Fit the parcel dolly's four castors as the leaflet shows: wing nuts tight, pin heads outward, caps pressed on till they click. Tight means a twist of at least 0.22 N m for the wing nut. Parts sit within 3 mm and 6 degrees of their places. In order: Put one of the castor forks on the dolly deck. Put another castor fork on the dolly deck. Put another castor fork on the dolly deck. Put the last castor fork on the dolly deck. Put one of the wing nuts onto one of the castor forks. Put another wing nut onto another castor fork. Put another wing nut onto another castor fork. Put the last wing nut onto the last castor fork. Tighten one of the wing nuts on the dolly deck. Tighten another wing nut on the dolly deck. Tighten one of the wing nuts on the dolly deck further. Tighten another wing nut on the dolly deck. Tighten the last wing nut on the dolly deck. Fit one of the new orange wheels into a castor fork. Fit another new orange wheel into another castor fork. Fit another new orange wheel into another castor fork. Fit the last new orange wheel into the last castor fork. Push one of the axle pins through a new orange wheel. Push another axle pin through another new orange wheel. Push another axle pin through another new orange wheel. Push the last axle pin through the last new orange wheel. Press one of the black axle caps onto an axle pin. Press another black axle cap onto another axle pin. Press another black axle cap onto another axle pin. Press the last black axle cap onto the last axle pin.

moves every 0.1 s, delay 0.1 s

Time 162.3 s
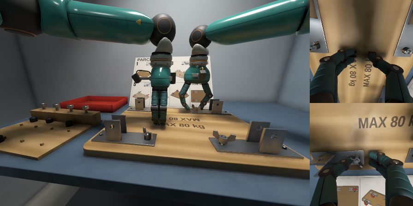C515 R536527346500600501401500510036t500471646i512525647m488525646e586467291 L502528326500600499511501599032t500525645i512475647m488476647e430466310

R485500495t500503499e492497504
R483500502t500504499e487497505
R485500507t500505499e484499506
R488501512t500506499
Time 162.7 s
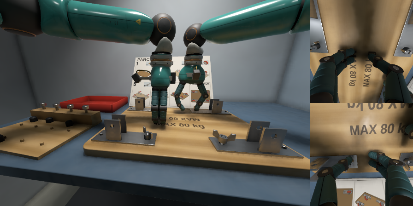C515 R531527345500600500401500511037t500470646i512525647m488525646e584467292 L502528326500600499511501599033t500525646i512476647m488476647e430466310

R493501516t500507499
R499500517
R505500517t500505499
R512501513
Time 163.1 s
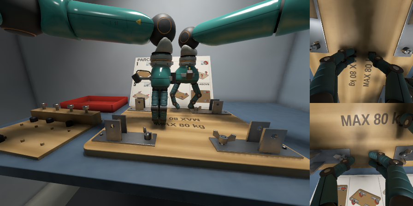C515 R528527351500600500401500511031t500477645i512525647m488525646e577467294 L502528326500600499511501599033t500526646i512476647m488476647e430466310

R515501508t500499500
R517502502
R516502497t500496501 Li500496501
R513502491t500494501
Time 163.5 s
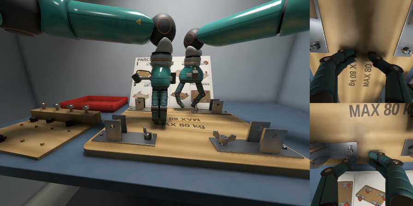C515 R534527353500600500401500511027t500480644i512525647m488525646e579467294 L502528326500600499511501599033t500526646i512476647m488476647e430466310

R509502487t500493502 Lm500495501
R504502485t500492502
R498503484t500492502
R492503485t500492502
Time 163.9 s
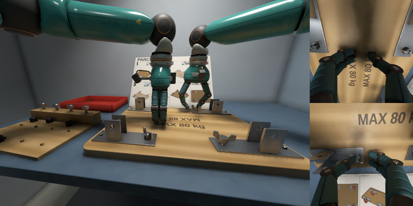C515 R537526348500600501401500510031t500477645i512525647m488525646e585467291 L502528326500600500511500599033t500525645i512475646m488475646e430466310

R487502490t500496501 Lm500496502
R483501497e491497504 Lt500503501
R483501502t500502500
R486500508t500505499 Li500497502
